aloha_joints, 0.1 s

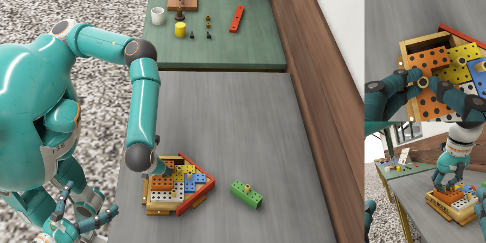R joints 12 39 15 119 -59 75 -145, 361 -182 162, 13 99 -7, 99 -13 -6, 126, tips 0 -75 146, 12 74 147, -12 74 147. L joints 120 16 -104 71 -69 98 75, 454 24 91, -7 52 -85, 100 8 -4, 6, tips 0 11 145, 12 -12 146, -12 -12 146. Torso joints 463. Base. Camera 810 -618 1033, -28 65 -71, 92 39 0
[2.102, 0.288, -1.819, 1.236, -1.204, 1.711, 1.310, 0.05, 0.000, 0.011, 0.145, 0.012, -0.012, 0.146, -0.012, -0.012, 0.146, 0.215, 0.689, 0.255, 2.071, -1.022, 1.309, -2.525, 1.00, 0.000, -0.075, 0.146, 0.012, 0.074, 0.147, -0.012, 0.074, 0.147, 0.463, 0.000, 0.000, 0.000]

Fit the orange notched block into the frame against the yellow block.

[2.093, 0.280, -1.823, 1.228, -1.209, 1.706, 1.310, 0.00, 0.000, 0.000, 0.140, 0.012, -0.003, 0.143, -0.012, -0.004, 0.143, 0.215, 0.689, 0.255, 2.070, -1.022, 1.310, -2.526, 1.00, 0.000, -0.075, 0.146, 0.012, 0.074, 0.147, -0.012, 0.074, 0.147, 0.463, 0.000, 0.000, 0.000]
